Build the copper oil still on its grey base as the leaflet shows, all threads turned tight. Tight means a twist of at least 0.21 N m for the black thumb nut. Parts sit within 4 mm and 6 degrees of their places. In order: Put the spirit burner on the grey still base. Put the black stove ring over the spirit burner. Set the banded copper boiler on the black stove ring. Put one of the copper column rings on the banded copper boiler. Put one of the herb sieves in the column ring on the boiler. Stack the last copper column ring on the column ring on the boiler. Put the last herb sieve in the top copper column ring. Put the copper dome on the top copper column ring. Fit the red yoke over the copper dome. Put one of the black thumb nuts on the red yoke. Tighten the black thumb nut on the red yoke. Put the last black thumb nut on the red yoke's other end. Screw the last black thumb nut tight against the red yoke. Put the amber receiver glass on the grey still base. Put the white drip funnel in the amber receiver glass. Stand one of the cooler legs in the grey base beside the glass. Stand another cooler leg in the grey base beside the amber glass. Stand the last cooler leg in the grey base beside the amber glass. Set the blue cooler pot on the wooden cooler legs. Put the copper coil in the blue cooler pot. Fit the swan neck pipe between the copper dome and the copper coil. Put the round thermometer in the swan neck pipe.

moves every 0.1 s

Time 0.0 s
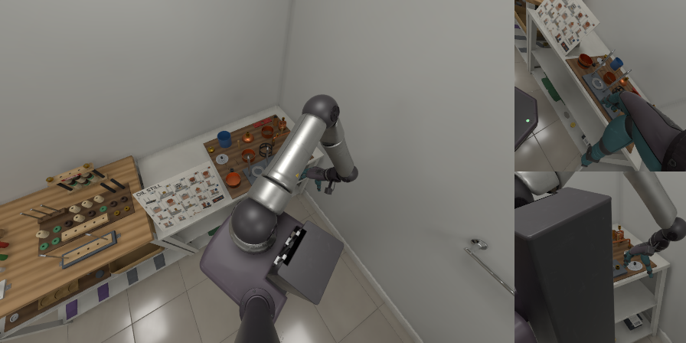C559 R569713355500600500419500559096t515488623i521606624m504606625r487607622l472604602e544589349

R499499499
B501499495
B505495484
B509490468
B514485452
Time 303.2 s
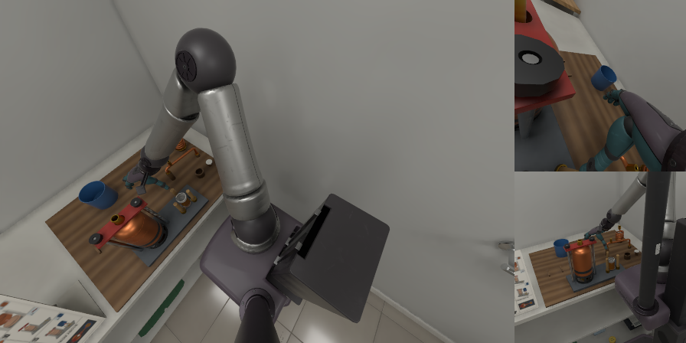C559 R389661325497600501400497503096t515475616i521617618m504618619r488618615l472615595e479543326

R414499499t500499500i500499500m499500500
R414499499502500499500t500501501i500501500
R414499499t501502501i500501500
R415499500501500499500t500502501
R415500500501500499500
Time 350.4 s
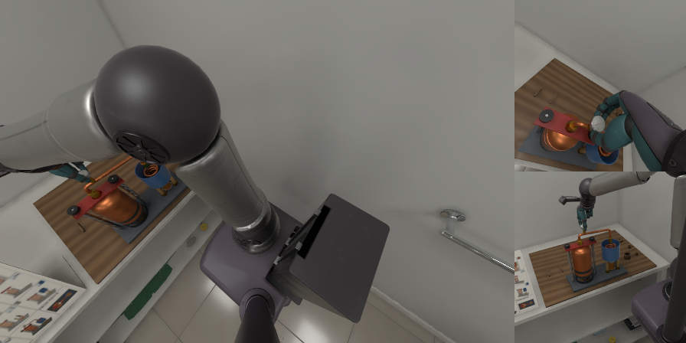C559 R374613312499600501428499569025t515526624i524566626m506567625r490543556l478542551e479530282

R502507501
R501506501
hold
R502499500
hold
hold
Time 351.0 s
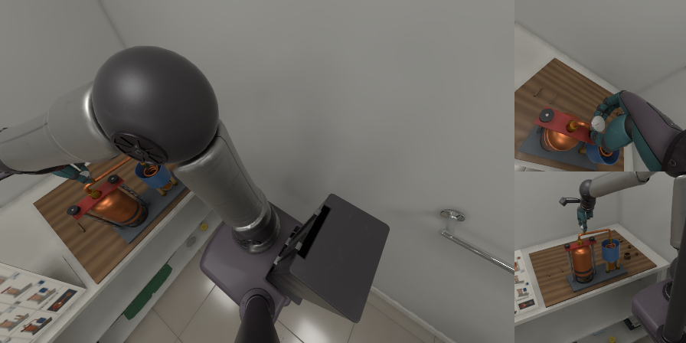C559 R374614312499600501428498569025t514526624i524566626m506566625r490543556l478542551e478530282

Rt504523493
hold
hold
R501499501t502516496i499490498m500493498
Rt500505499i500497499m500498499
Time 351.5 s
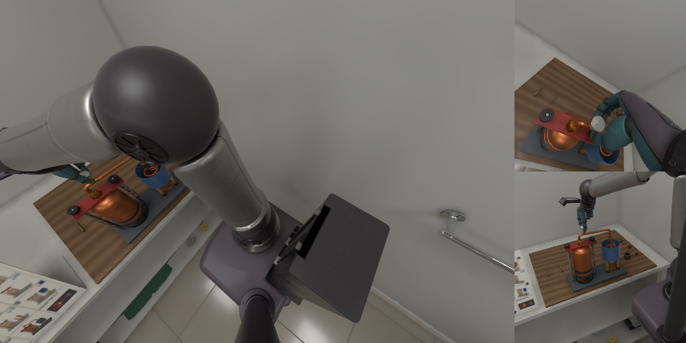C559 R374613312499600501428499569026t515526624i524566626m506566625r490543556l478542551e479530282

Rt500499500i500501500m500501500
Rt500497500i499503500m500503500
Rt500495500i499506500m500505500
Rt500482500i500519499m500519500r500500503l500499501
Rt500485500i500516499m500516500r500498506l501498505
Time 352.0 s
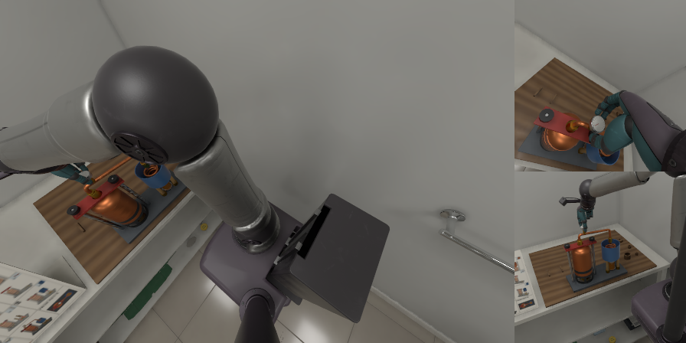C559 R374613312499600501428499569043t515517625i524576626m506575625r490543557l478542551e478530282

Rt500491500r501496505l501497505
Ri500502500m500502500r500498505l501498505
Rr500499503l500499504
Rl500500503
Rr500500502
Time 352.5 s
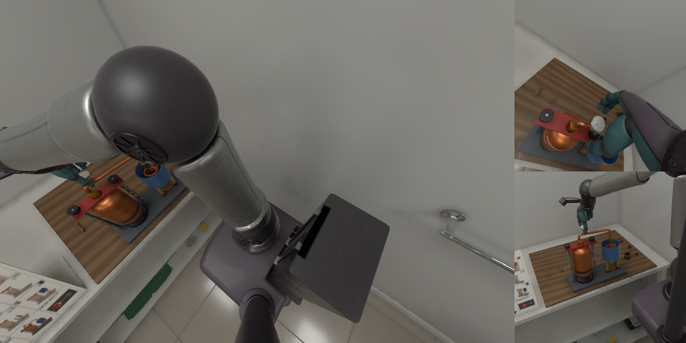C559 R374613312499600501428499569062t515508625i524586625m506585625r490540564l478539559e478530282

R502494500
R502480500
R503463500
R507450499
R513447497
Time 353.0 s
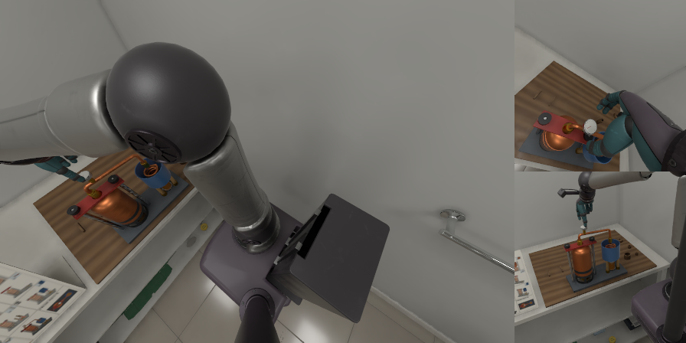C559 R375603312499600501428498569062t515508625i524586625m506585625r490540566l478539559e482529282

R523452495
R529460493
R525474495
hold
R507495499
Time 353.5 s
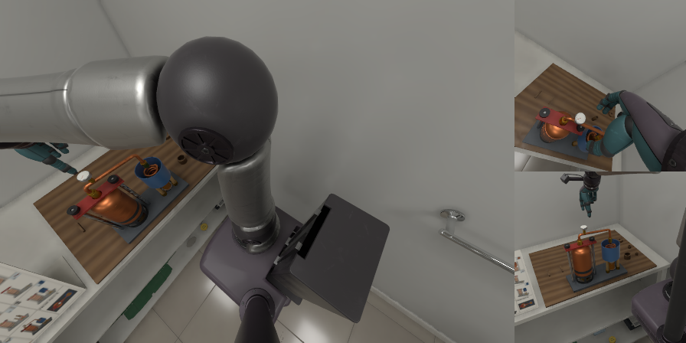C559 R382591310499600501428498569062t515508625i524586625m506585625r490540566l478539559e492528281

hold
hold
hold
hold
hold
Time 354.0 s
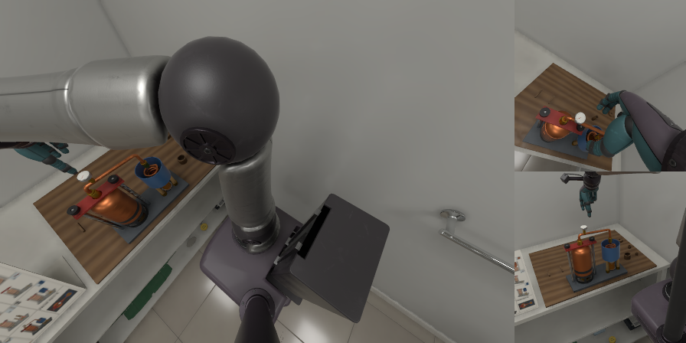C559 R382591310499600501428499569062t515508625i524586625m506585625r490540566l478539559e492528281

hold
hold
hold
hold
hold
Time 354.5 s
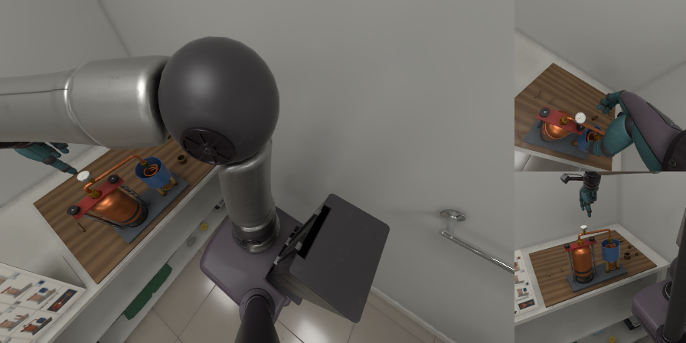C559 R382591310499600501428499569062t515508625i524586625m506585625r490540566l478539559e492528281

done
